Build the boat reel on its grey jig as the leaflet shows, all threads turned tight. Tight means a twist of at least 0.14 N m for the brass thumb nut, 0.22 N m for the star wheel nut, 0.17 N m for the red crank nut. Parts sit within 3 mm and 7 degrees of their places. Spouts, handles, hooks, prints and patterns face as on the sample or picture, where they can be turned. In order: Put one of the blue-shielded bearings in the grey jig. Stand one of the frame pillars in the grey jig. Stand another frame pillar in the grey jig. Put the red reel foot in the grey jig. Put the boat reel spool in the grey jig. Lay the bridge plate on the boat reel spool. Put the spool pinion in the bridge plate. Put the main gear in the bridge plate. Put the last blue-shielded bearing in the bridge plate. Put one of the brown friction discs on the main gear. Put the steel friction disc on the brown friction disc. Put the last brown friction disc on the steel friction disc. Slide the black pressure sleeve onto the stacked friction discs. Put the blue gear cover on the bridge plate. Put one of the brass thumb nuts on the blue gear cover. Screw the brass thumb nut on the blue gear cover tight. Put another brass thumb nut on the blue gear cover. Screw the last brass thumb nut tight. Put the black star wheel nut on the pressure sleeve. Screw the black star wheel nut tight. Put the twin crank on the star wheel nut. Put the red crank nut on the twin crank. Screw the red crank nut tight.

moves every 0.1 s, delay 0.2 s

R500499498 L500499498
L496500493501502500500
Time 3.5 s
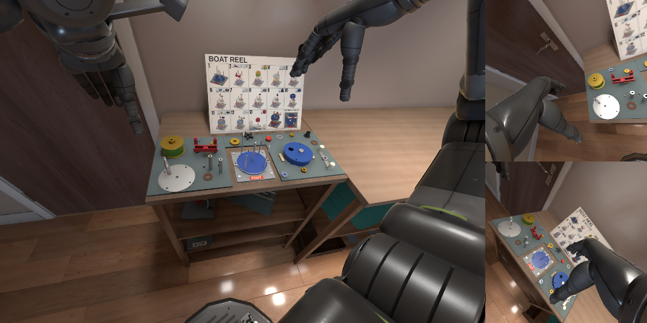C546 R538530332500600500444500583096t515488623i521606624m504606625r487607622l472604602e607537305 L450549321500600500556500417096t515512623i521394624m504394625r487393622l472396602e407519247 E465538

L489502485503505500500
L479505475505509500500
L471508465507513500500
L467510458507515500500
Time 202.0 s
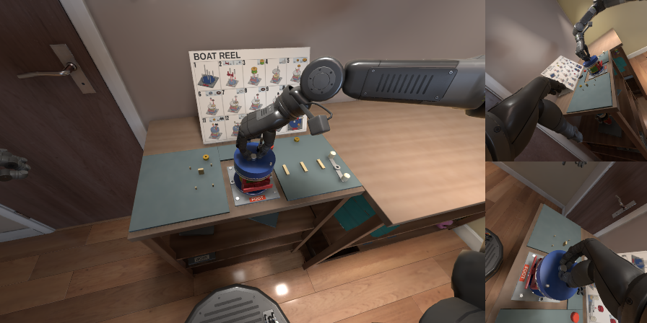C549 R509583324501600502400501505009t515535625i524560625m507559625r490542556l478542551e603523292 L397569284540586531431550447096t515512623i521394624m504394625r487393622l472396602e367549183 E487540

R501499498
R501499498500501500500e500495498
R502499498
R502499500500502500500
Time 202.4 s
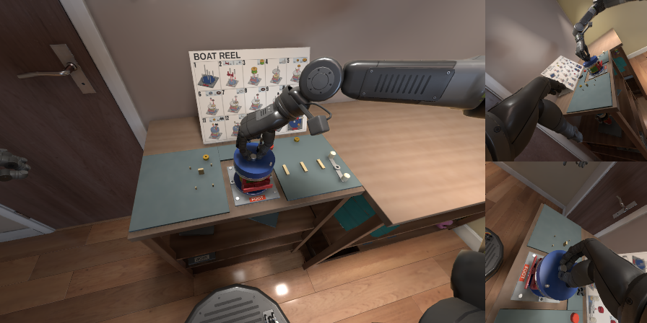C549 R509583324501600502400501504009t515534625i524560625m506558625r490542556l478542551e603523292 L397569284540586531431550447096t515512623i521394624m504394625r487393622l472396602e367549183 E487540

R502500500500501500500
R501500501500499500500
R501500500
R501501499
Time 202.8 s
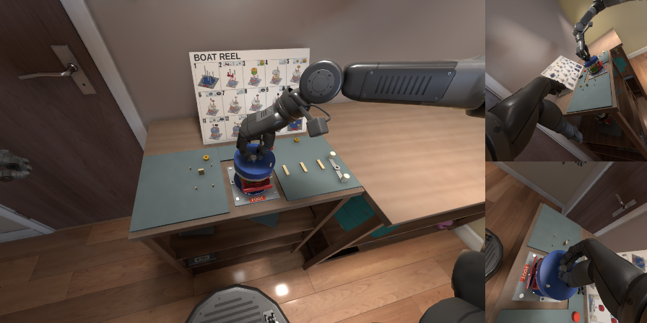C549 R509584324501600502400501506009t515535625i524560625m506558625r490542556l478542551e603523292 L397570284540586531432550447096t515512623i521394624m504394625r487393622l472396602e367549183 E487540

R501500499
hold
hold
Rt501511497i499495499m500495498
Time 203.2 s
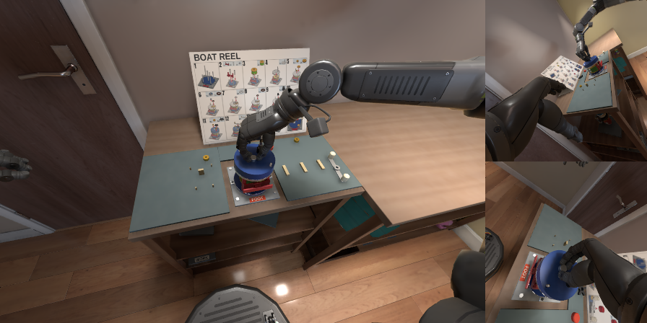C549 R509584324501600502400501505009t515535625i524560625m506558625r490542556l478542551e603523293 L397570284540586531431550447096t515512623i521394624m504394625r487393622l472396602e367549183 E487540

Rt500504499i500498499m500498499
Rt500499500i500501500m500501500
Rt500499500i500501500m500501500
Rt500498500i500502500m500502500
Rt500498500i500502500m500502500
Rt500497500i500502500m500502500
Ri500501500
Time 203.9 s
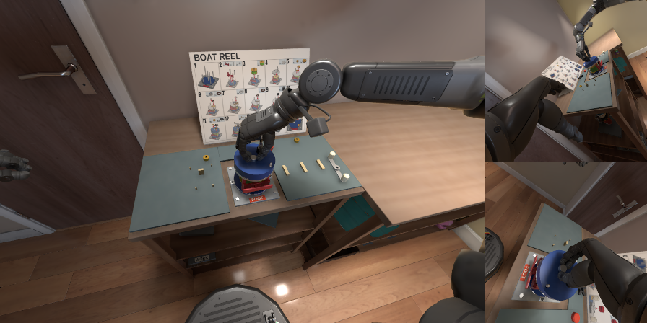C549 R509584324501600502400501505014t515532625i524563625m506561626r490542556l478542551e603523293 L397569284540586531431550447096t515512623i521394624m504394625r487393622l472396602e367549183 E487540

R501499500i500499500
R501491499t500498500i500497500
R499483498t500495500i499500500m500503500r500500501
R490478494500497500500t500493500i500506500m500507500r500498503l501498503
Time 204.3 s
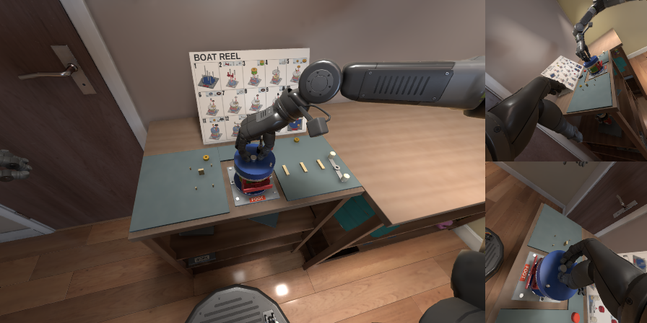C549 R509584324501600502400501505017t515530625i524562625m506562626r490542556l478542551e603523292 L397569284540586531431550447096t515512623i521394624m504394625r487393622l472396602e367549183 E487540

R478481490500495500500t500495500r500498506l501498506
R464490494500492500500r500499504e470489516
R455499503499491501500i500502500r500500502l500499502e458493523
R453509518499491501500r500500502l500500502
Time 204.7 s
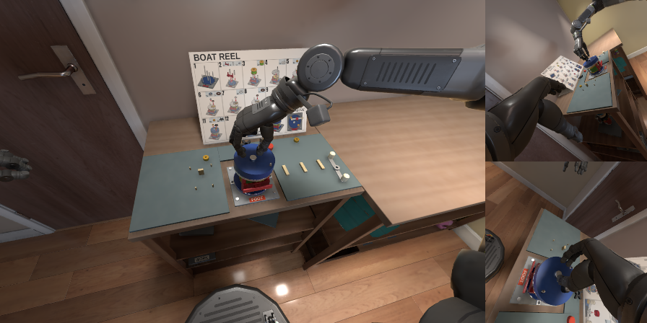C549 R502577322501600502400501499029t515524625i524568625m506568626r490540561l479539556e597519295 L397569284540587531431550447096t515512623i521394624m504394625r487393622l472396602e367549183 E487540

R456515528499491501500
R462521535500491500500t500501500r500500502l500500502
R466525537500490501500r500500502l500500502e452527525
R470531537500490501500r500500502
